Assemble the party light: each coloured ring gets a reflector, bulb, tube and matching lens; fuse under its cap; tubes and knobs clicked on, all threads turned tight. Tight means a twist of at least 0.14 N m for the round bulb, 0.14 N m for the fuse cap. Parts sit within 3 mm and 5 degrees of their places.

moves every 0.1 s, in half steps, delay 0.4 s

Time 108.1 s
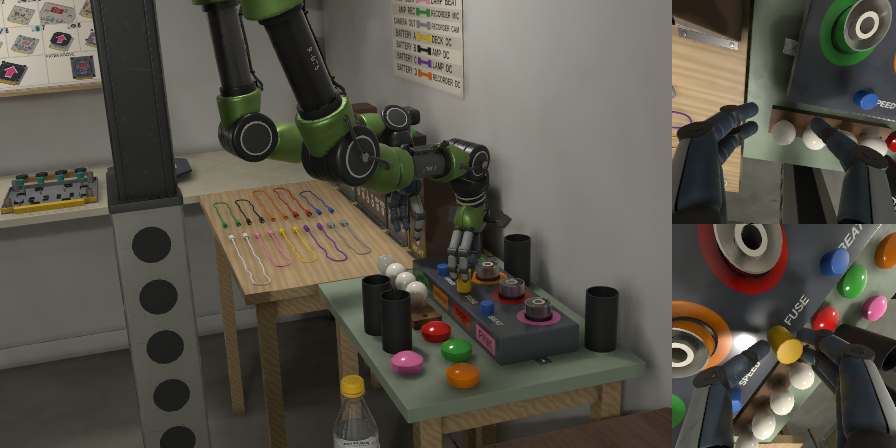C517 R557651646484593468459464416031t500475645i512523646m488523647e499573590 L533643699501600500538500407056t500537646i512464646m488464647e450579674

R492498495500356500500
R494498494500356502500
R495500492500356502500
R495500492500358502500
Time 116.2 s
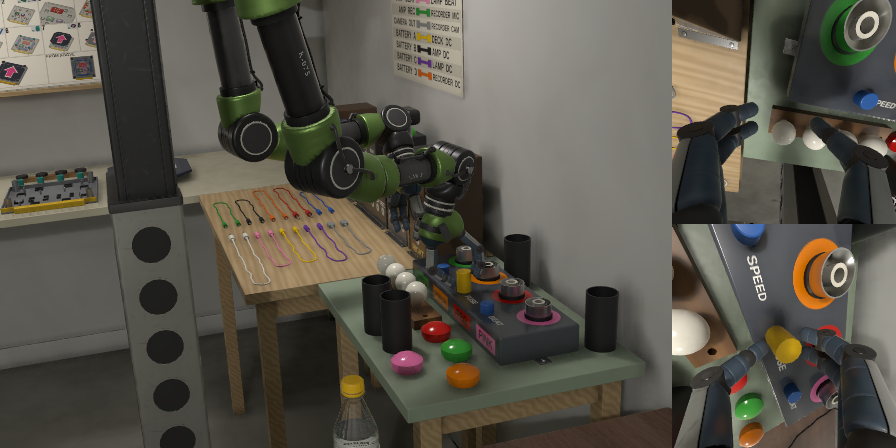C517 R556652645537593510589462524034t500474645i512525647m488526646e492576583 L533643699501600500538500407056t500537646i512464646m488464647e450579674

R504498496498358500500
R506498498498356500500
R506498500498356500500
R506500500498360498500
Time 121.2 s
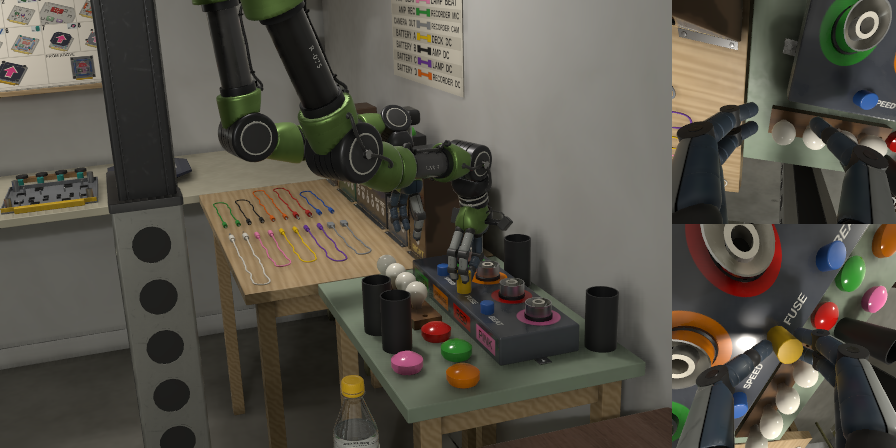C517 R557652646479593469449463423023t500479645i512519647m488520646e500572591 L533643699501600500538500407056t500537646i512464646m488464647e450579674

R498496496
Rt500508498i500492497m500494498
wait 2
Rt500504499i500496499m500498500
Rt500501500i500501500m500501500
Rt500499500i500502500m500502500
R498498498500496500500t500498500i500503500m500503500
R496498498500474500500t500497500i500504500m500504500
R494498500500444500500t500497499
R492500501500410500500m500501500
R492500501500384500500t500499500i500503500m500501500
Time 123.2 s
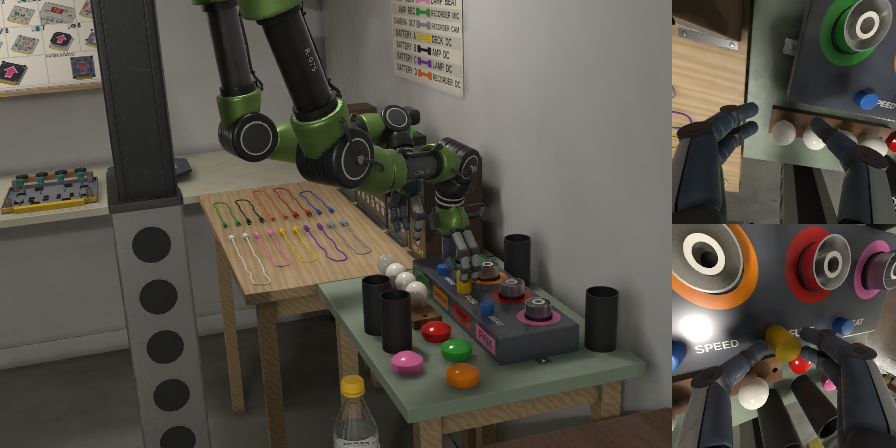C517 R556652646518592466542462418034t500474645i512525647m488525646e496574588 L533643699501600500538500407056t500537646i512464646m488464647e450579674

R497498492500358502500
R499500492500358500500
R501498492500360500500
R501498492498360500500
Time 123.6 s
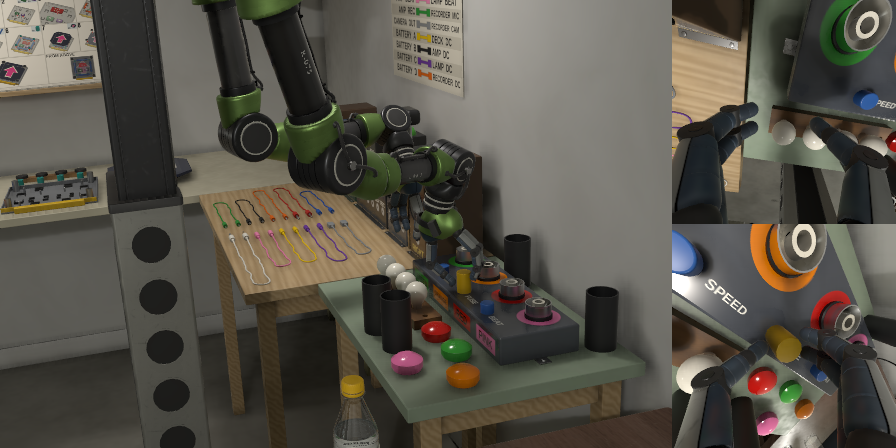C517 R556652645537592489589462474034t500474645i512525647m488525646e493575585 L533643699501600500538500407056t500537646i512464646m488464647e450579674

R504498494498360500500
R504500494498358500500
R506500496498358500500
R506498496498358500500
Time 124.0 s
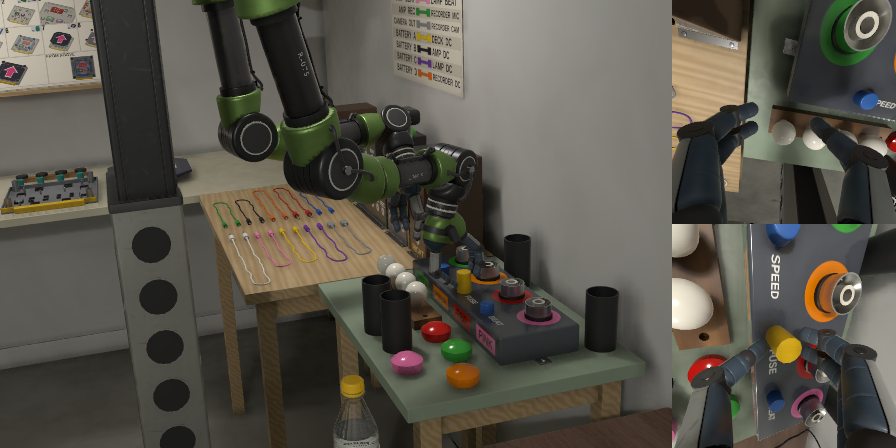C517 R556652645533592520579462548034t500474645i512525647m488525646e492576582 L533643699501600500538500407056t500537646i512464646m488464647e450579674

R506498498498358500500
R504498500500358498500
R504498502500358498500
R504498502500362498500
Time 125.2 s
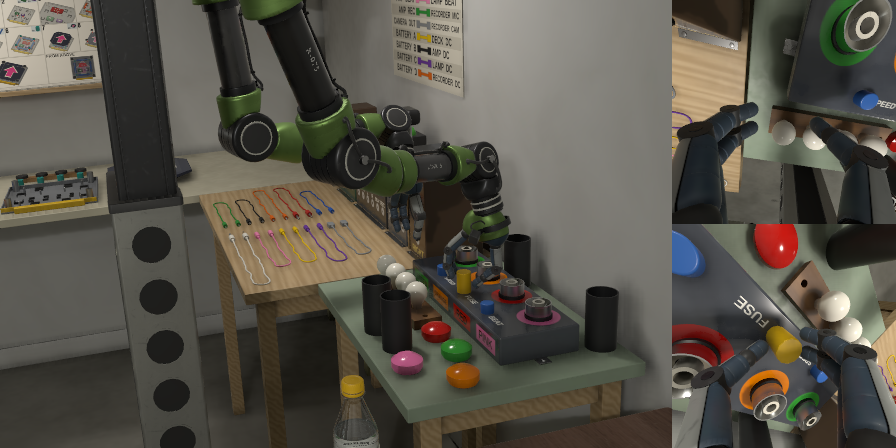C517 R558652645465593512413463531034t500474645i512525647m488525646e499573587 L533643699501600500538500407056t500537646i512464646m488464647e450579674

Rt500505500i500494499m500495500
hold
Rt500505500i500494500
Rt500505500i500495500m500495500
Rt500501500i500499500m500499500
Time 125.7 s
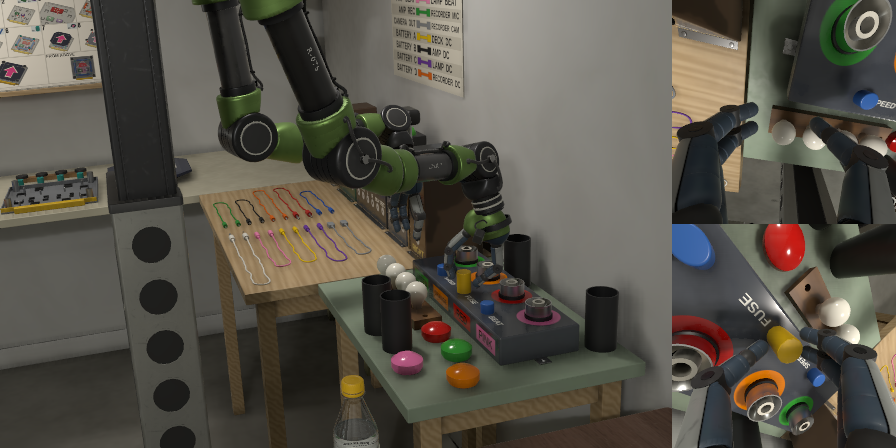C517 R558652645464593510411463526034t500474645i512525647m488525646e499573588 L533643699501600500538500407056t500537646i512464646m488464647e450579674

R498500498500504500500t500506497i500496498m500495498
R496500498500528500500t500513495i500491497m500491497
R496500496500558500500t500517493i500487495m500487495
R494498494500592500500m500488496
R491498493500618500500i500488496m500488496
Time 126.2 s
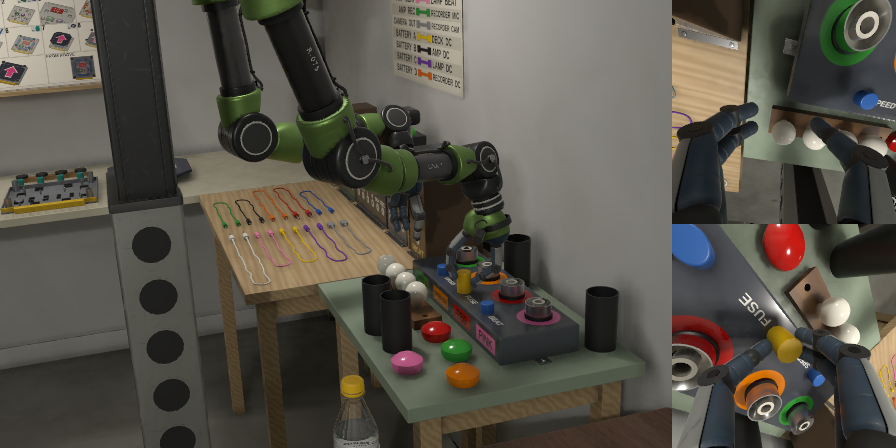C517 R558652645464593510411463526025t500479646i512520647m488521647e499573588 L533643699501600500538500407056t500537646i512464646m488464647e450579674

R491498493500636500500
R490498495500642500500
R490498497500644500500
R490498499500644500500
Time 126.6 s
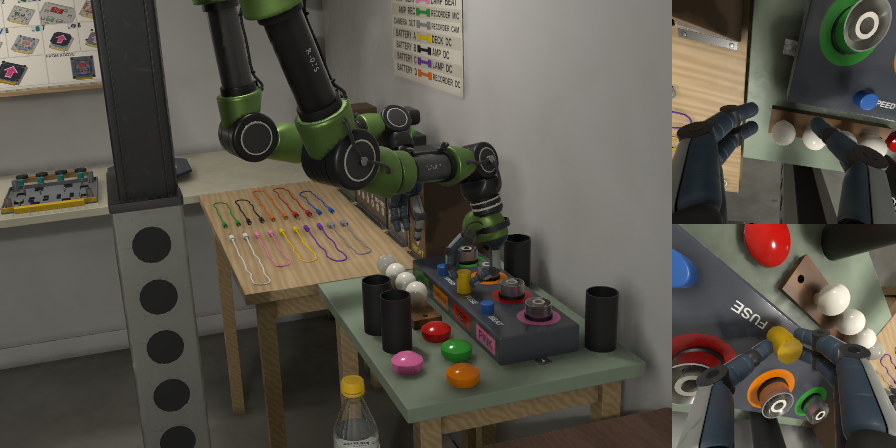C517 R558652645468593520421463549021t500480644i512519646m488519646e498574586 L533643699500600500538500407056t500537646i512464646m488464647e450579674

R490498499500644500500
R490498501500644500500
R490498503500644502500
R492498505502644502500
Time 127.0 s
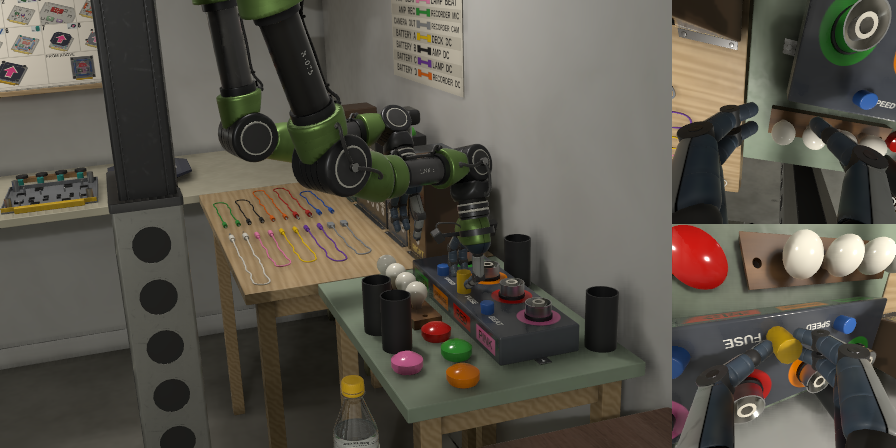C517 R557652644492593537480462590021t500480644i512518646m488519646e495575583 L533643698501600500538500407056t500537646i512464646m488464647e450579674

R492498507502642502500
R494498506502642500500
R497498508502644500500
R499498508502644500500
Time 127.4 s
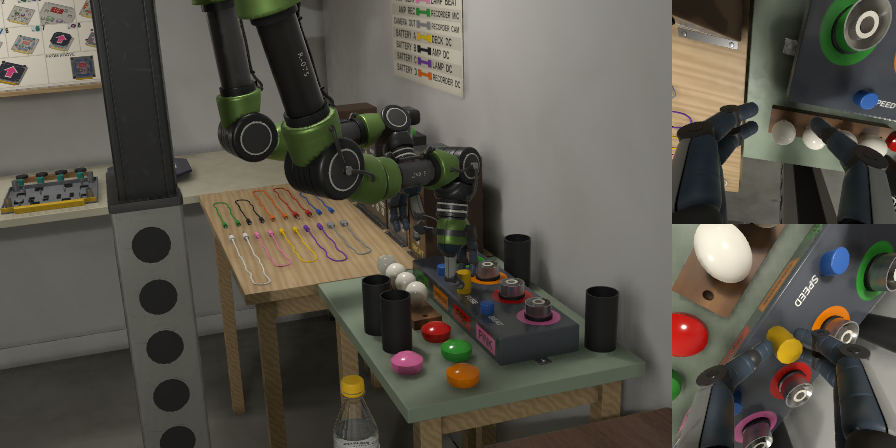C517 R556652645523593530553462576021t500480644i512519646m488519646e492576582 L533643699501600500538500407056t500537646i512464646m488464647e450579674

R501498508502644500500
R502498506502644500500
R504498506502644500500
R504498504502644500500
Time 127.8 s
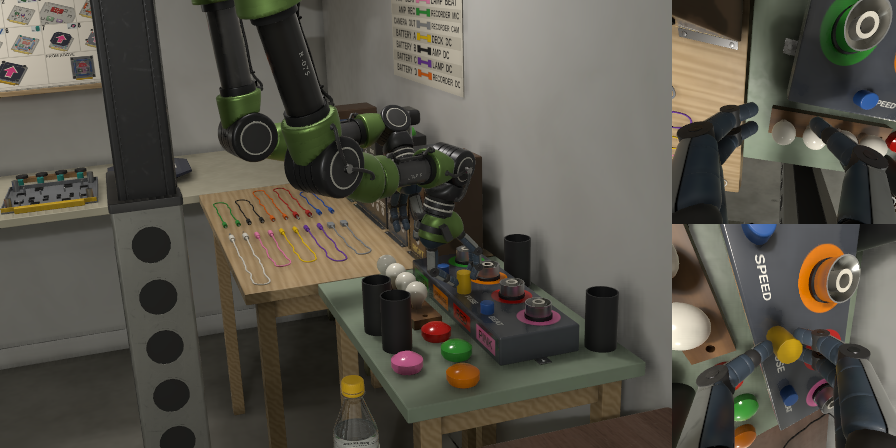C517 R556652645538592504592462512021t500480644i512519646m488519646e492576584 L533643699501600500538500407056t500537646i512464646m488464647e450579674

R506498502502644498500
R506498502502640498500
R506498500502624498500
R504498498502604498500
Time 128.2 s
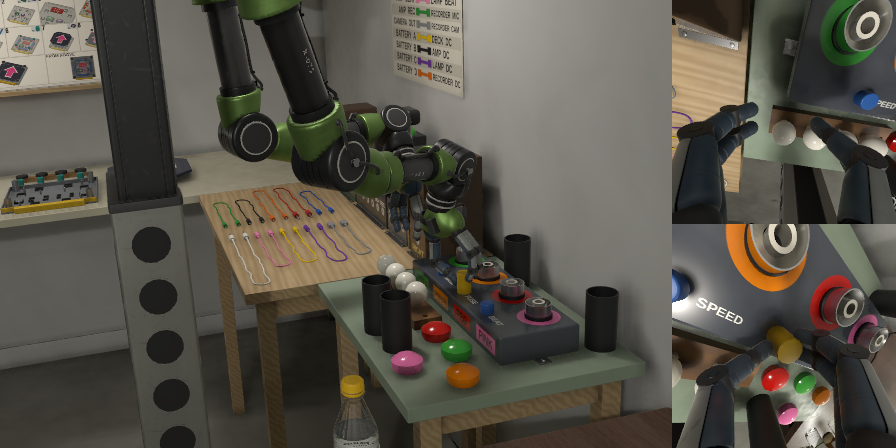C517 R556652646528592475570462440021t500480644i512519646m488519646e495574588 L533643699501600500538500407056t500537646i512464646m488464647e450579674

R500498496500568498500t500515495m500486495
R496498496500536498500i500492497m500484494
hold
hold
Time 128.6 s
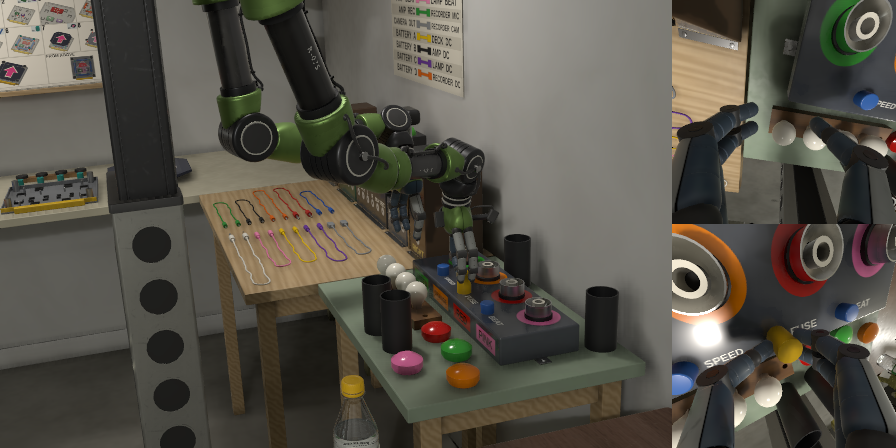C517 R557652647502593462506462408021t500481644i512518646m488520647e499573591 L533643699501600500538500407056t500537646i512464646m488464647e450579674

hold
hold
R498498498500500500500
hold
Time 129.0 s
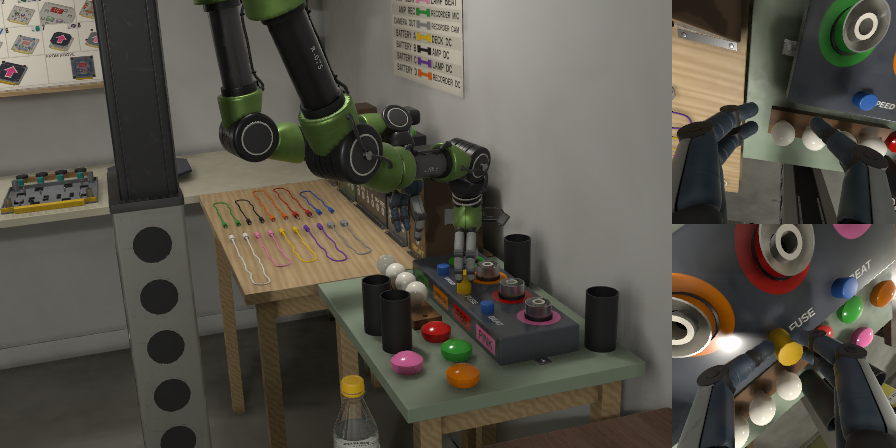C517 R558652646491593464479463409019t500482644i512515645m488521647e499572591 L534643698500600500538500407056t500537646i512464646m488464647e450579674

hold
Rt500513495i500495498m500482493
R498498498500500500500
hold
hold
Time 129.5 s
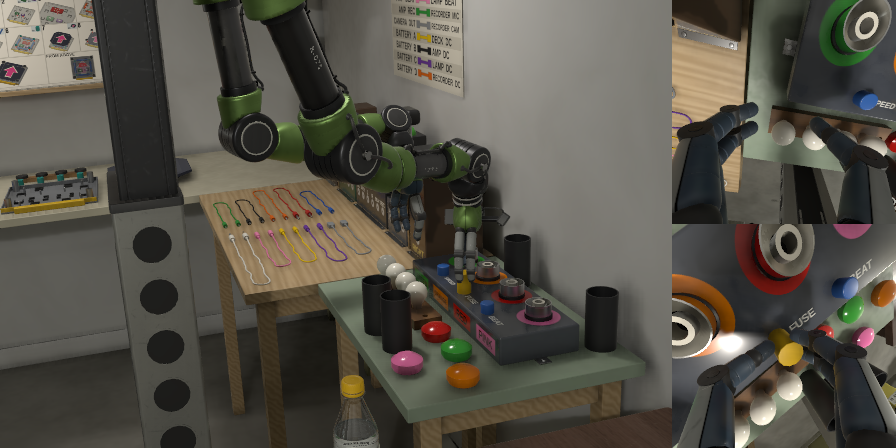C517 R558652646491593465479464409019t500482644i512515645m488522647e500572590 L533643699500600500538500407056t500537646i512464646m488464647e450579674

hold
R498498498500500500500
hold
hold
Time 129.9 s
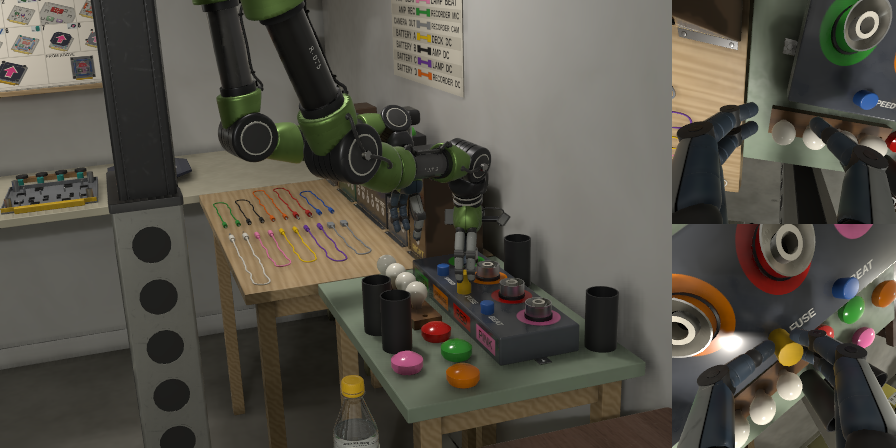C517 R558652646491593465480464409019t500482644i512515645m488522647e500572590 L533643699500600500538500407056t500537646i512464646m488464647e450579674

hold
Rt500510497i500496499m500485494 Lt500502500i500498500m500498500
Rt500504499i500498499m500494498
Rt500499500i500501500m500501500
Rt500498500i500502500m500502500
Rt500497500i500503500m500503500
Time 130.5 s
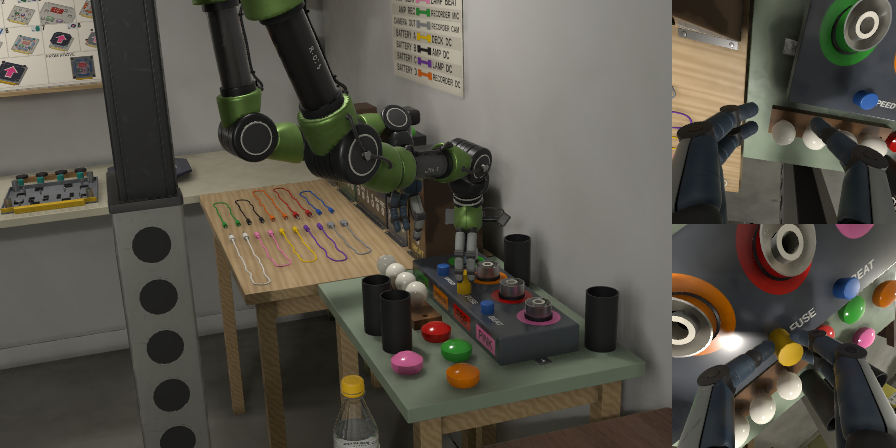C517 R558652646491594466480465409019t500482644i512515645m488522647e500572590 L533643699500600500538500407058t500538646i512463646m488463647e450579674

Rt500496500i500505500m500503500
Rt500488501i500517501m500510499
Rt500483501i500526501m500514499
Rm500511500
Ri500510501m500506500
Rt500496500i500501500
hold
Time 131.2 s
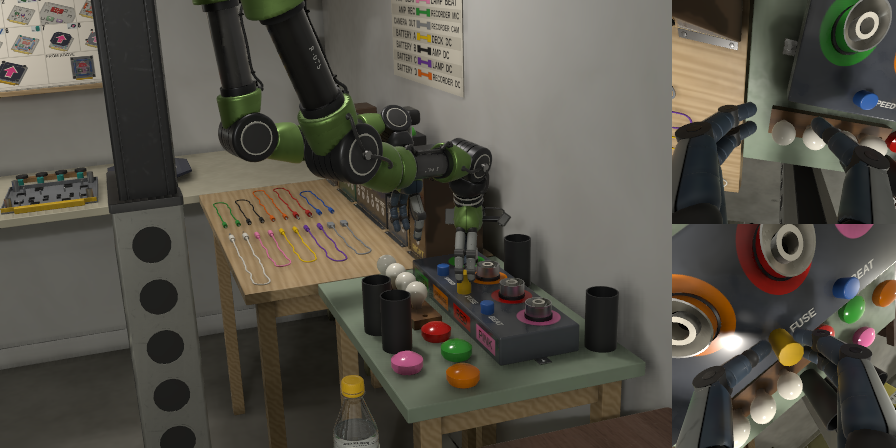C517 R558652647491593466480464409031t500476644i512521645m488528647e500572590 L533643699501600500538500407060t500539646i512462646m488462646e450579674

R500496498i500498500
R498472498498502498500 L500498498
R496446498498500498500 L500496496
R492434501498492498500 L500494496502498502500
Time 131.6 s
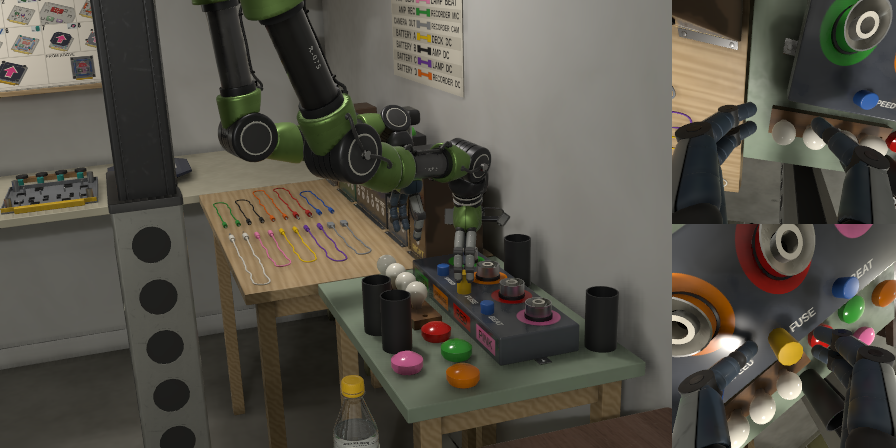C517 R558652646491593465480464409060t500462645i512540646m488538647e500572590 L533643699501600500538500407060t500539646i512462646m488462646e450579674

R486440501498480500500 L500492494504494502500
R474454506496454500500 L496486494508484503500
R463466511494428500500 L493480492513474507500
R453478514492404499500 L489474493515466511500
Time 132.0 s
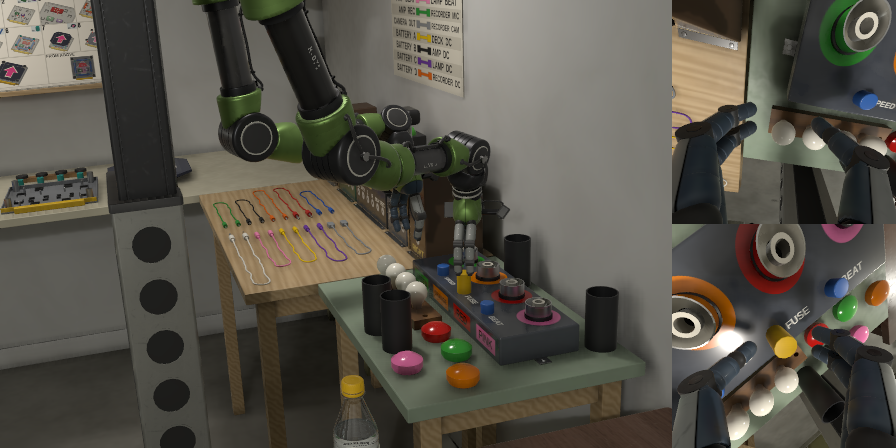C517 R558647647492593465479464409060t500461645i512538646m488538647e499573590 L534643699500600500538500408060t500539646i512462646m488462646e450579674

R449488512494390498500 L485474493515460513500
R447496510494384498500 L484476497515458513500
R448500508496382498500 L480480500513456513500
R450506508496382498500 L478486500513456513500
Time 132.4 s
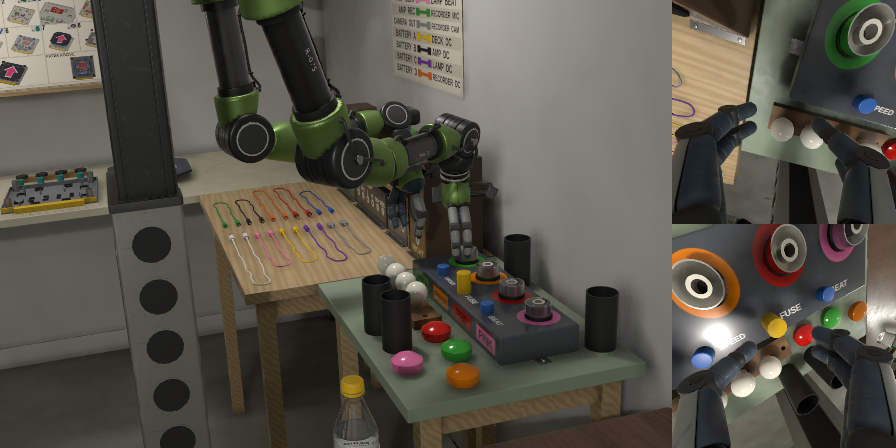C517 R554639648503592462506462408060t500461645i512538646m488538647e496574589 L533641698497600505547506412060t500539646i512462646m488462646e449579673

R453510510498382498500 L476492500513454515500
R453512514498382498500 L475498494513456515500
R451514518498382498500 L473506490513456517500
R452514524498382498500 L475512482514456519500
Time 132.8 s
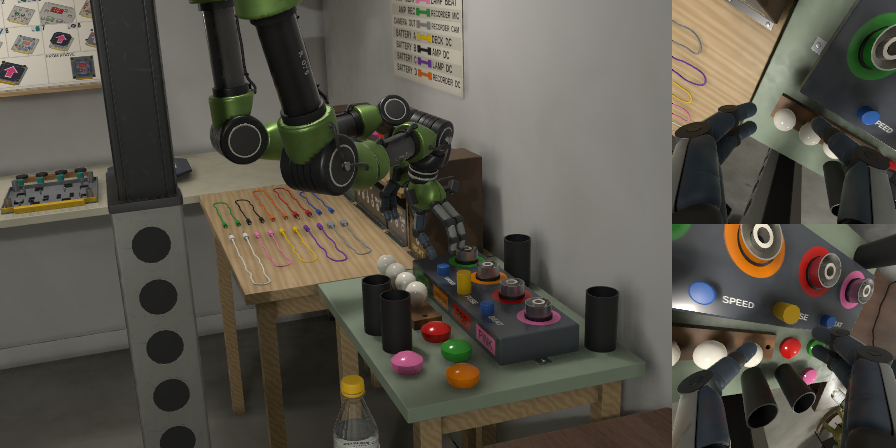C517 R546638650529591469561458433060t500461645i512538646m488538647e490576586 L530637698487599511566517427060t500539646i512462646m488462646e446580672

R450514530498382496500 L474520478515456519500
R450514532500384496500 L478526474514454521500
R452514532500386496500 L480532473512454521500
R458512527502402498500 L484530475509458517500
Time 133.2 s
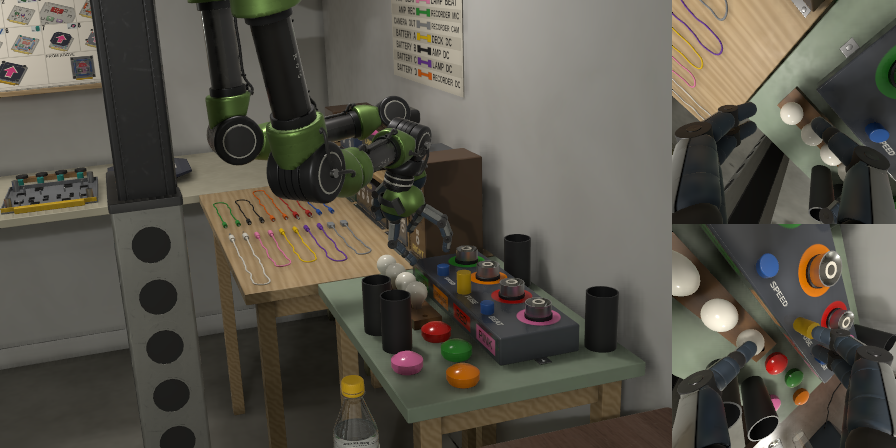C517 R539641653544590494589456487060t500461645i512538646m488538647e485577582 L526637697475596514580529448060t500539646i512462646m488462646e444580671

R468508523502422498500 L488526479507466513500
R477504514502452500500 L493516487503478508500
R488502507502476500500 L495508492
R494500500 L496502498500496502500
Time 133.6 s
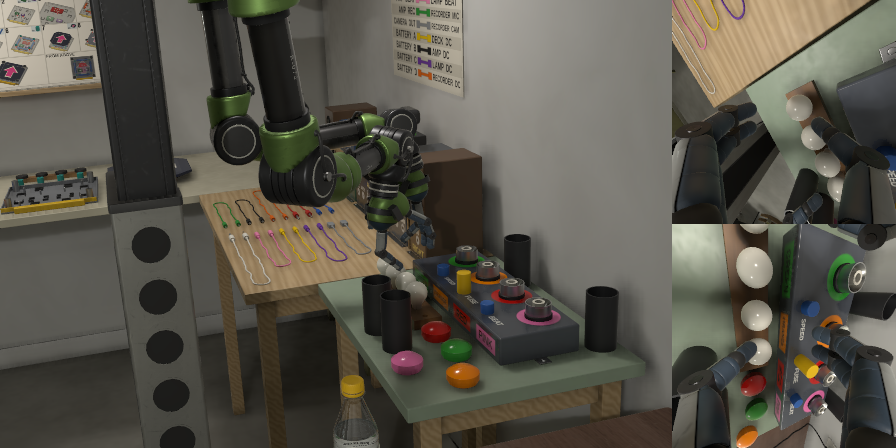C517 R531643659540589523576454545060t500461645i512538646m488538647e482578579 L522642693459591512587542473060t500539646i512462646m488462646e445580671

hold
L498498498
hold
R500508500 L500508498
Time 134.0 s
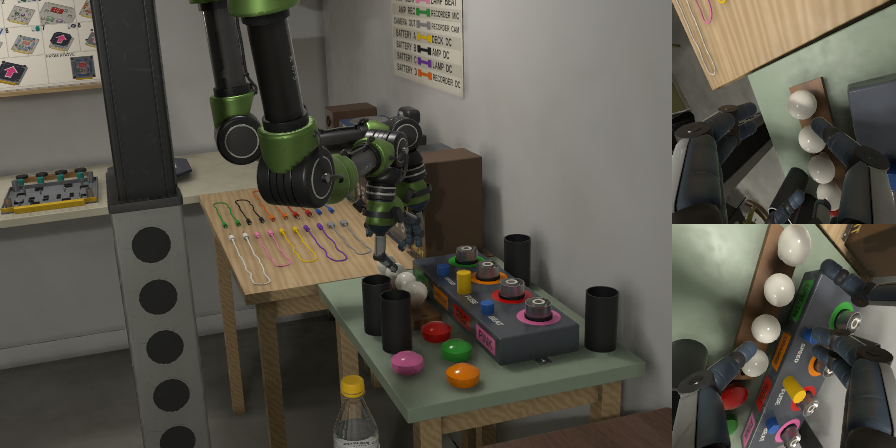C517 R527644662532588534561453564060t500461645i512538646m488538647e481578578 L520644691454588508587547485060t500539646i512462646m488462646e446580672

R500526500 L498526500
R500546500 L498544500
R498560500 L498558500
R498564498 L498562498
R498560498 L498560498
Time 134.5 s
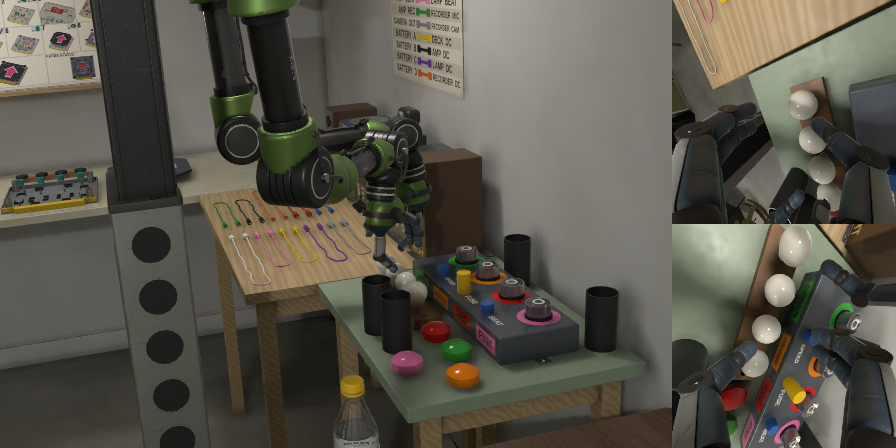C517 R527644662532588534561453564060t500461645i512538646m488538647e481578578 L520645691454588508587547485060t500539646i512462646m488462646e447580672

R498548498 L498546498
R498528498 L498528498
hold
hold
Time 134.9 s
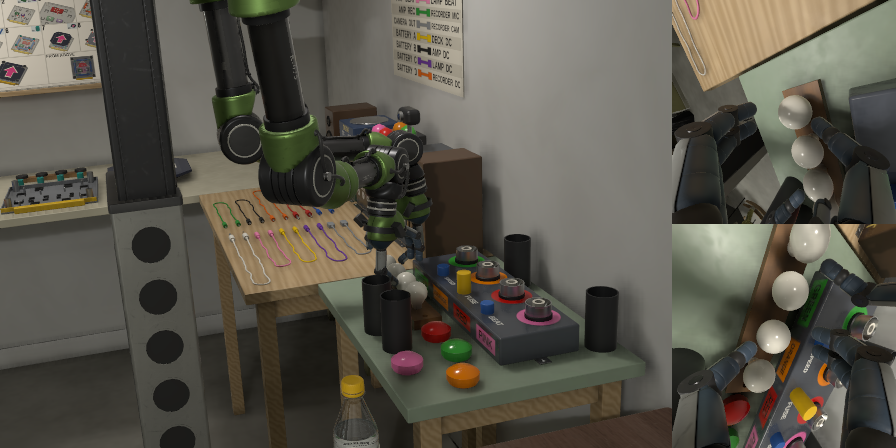C517 R528653662532588534561453564060t500461645i512538646m488538647e481578579 L520653691453588508587547485060t500539646i512462646m488462646e448579672

hold
hold
L500498500
hold
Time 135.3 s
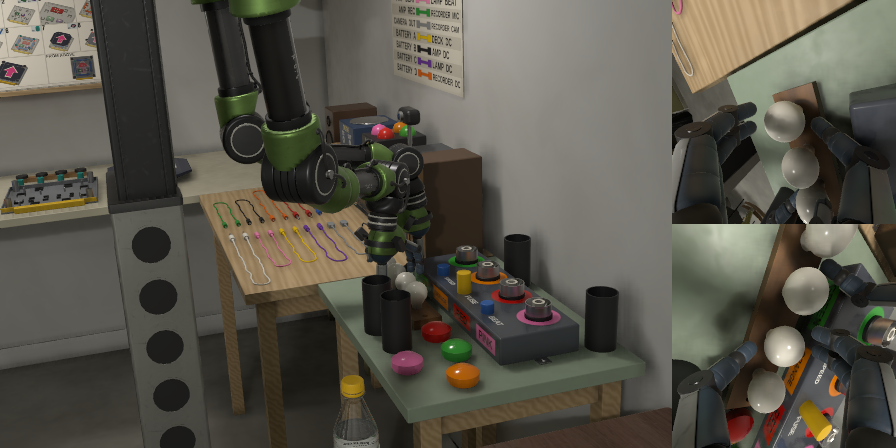C517 R527660662532588534561453564060t500461645i512538646m488538647e482578581 L520660691453588508587547485059t500539646i512462646m488462646e449579672

hold
R500500500 L502498500
Lt500501500
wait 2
Rt500505500i500495500m500495500 Lt500495500i500505500m500505500
hold
Rt500505500i500495500m500495500 Lt500495500m500505500
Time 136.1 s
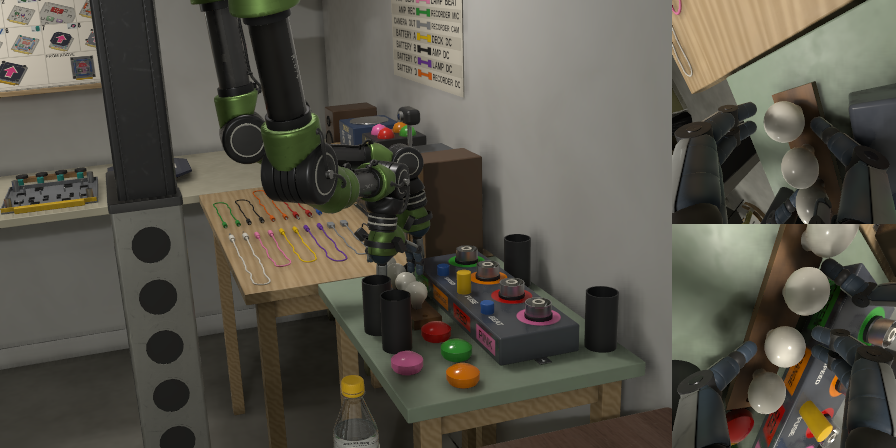C517 R528660662532588534561453564060t500461645i512538646m488538647e482578581 L520660691454588508587547485059t500539646i512462646m488462646e449579672

Rt500505500i500495500m500495500 Lt500495500i500505500m500505500
Rt500505500i500495500m500494500 Lt500495500i500505500m500505500
Rt500505500i500495500 Lt500495500i500505500m500505500
Rt500505500i500495500m500494500 Lt500495500i500505500m500505500
Rt500505500i500495500m500494500 Lt500495500i500505500m500505500
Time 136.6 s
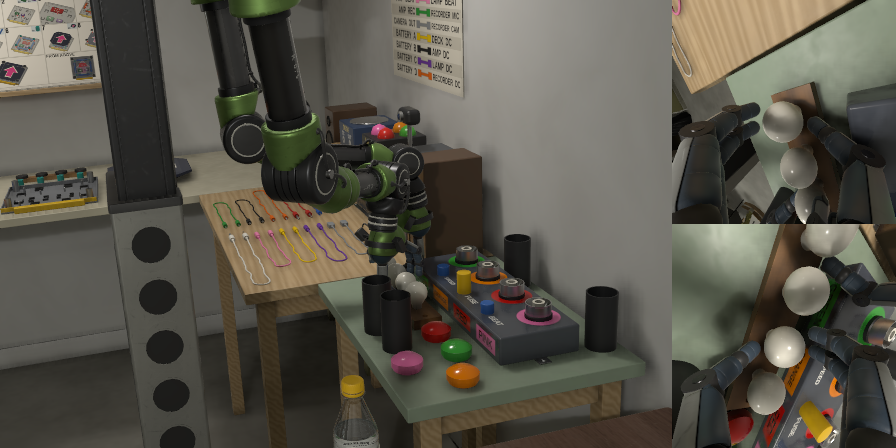C517 R528660662532588534561453564052t500465645i512534647m488534647e482578581 L521660691454588508587547485051t500534646i512466646m488466647e450579672

Rt500505500i500495500m500494500 Lt500499500i500505500m500505500
Rt500501500i500499500m500498499 Lt500498499i500501500m500501500
Rt500504499i500497499m500496499 Lt500494498i500503499m500503499
Rt500508498i500495499m500494498 Lt500490497i500505498m500505498
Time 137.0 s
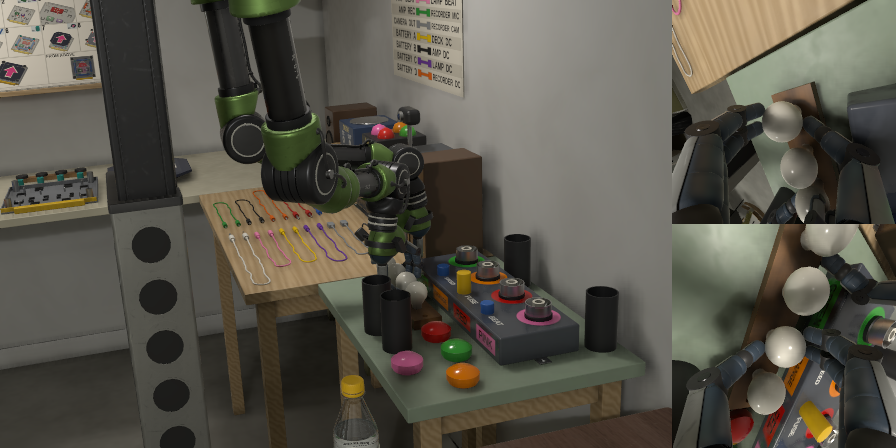C517 R528660662532588534561453564041t500471645i512529647m488529647e482578581 L521660691454588508587547485040t500529646i512472646m488471647e450579672

R498488498t500510497i500494498m500493498 L500488498m500507498
R500466498 L500464498t500491498i500506499
R510438495500486500500i500493499m500492498 L508438499
R531412488502460500500i500493499 L522422502498500500500
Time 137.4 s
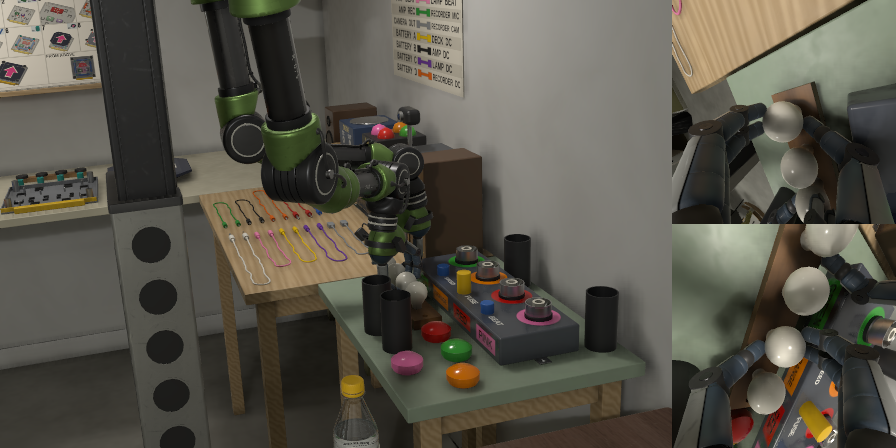C517 R528660662532588534561453564038t500471646i512527647m488527647e482578581 L521660691453588508587547485038t500528645i512473647m488472647e450579672

R556402478502430500500 L540418503
R578408468502406500500 L556424504498500500500
R587420461502392500500 L566438501498502500500
R589434457500384500500 L574450498500504500500
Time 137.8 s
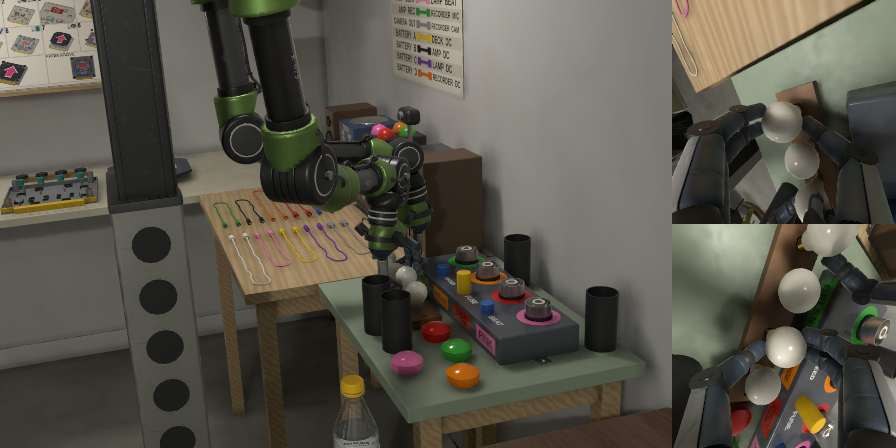C517 R528655662532588535560453565037t500473645i512527646m488527647e482578580 L521655691454588508587547485037t500527645i512473646m488473646e449579672

R589448455500380498500 L574462494500506500500
R587462453498380498500 L572468492502508500500
R585474453498380496500 L571476490502508500500
R585484455498380496500 L572482492502506500500
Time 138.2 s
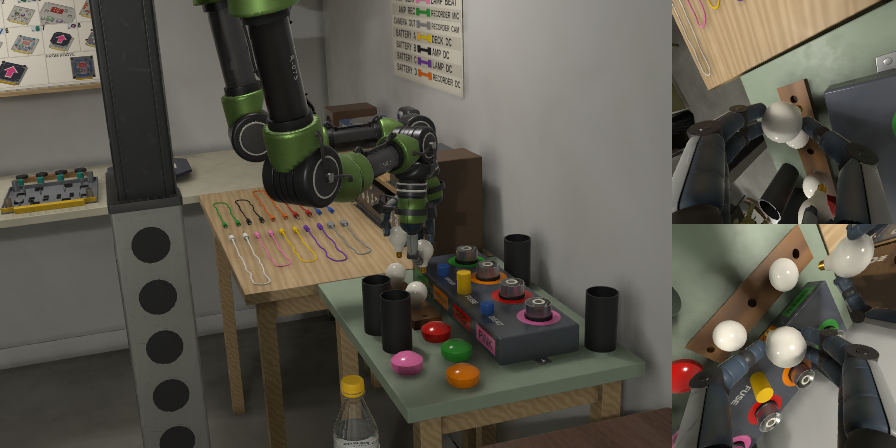C517 R539640658512588547523452584037t500473645i512527647m488527647e484578578 L529642692454589507587547484037t500527645i512473646m488473646e455579673

R585494457500380496500 L572486492500506500500
R585504459500380498500 L572490494500506500500
R585512461500380498500 L572496494500506500500
R585518461500382496500 L572500496500506498500
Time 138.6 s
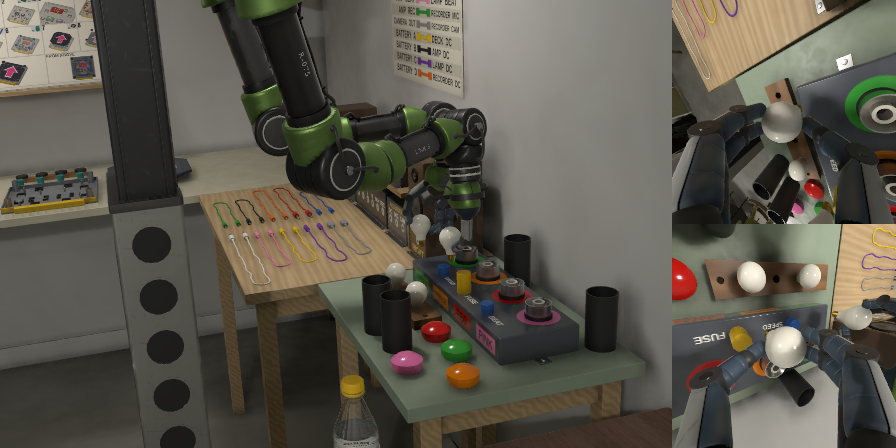C517 R553633651479587544464451580037t500473645i512527647m488527647e494576583 L542637691454588509586547481037t500527645i512473646m488473646e467577675

R579520464500392496500 L564504497
R564520469500412496500 L552506496502504498500
R544516479500438496500 L534506497
R523508486500464498500
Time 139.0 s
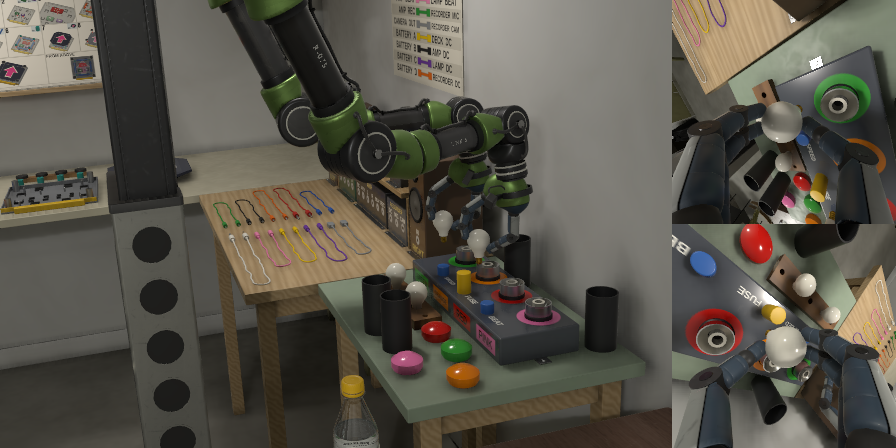C517 R567633644456587520421451537037t500473645i512527647m488527647e507570589 L554636690454588511585547478036t500527645i512473646m488473646e479572676

R510502493 L506500500
hold
R498500498500500498500
L498498498
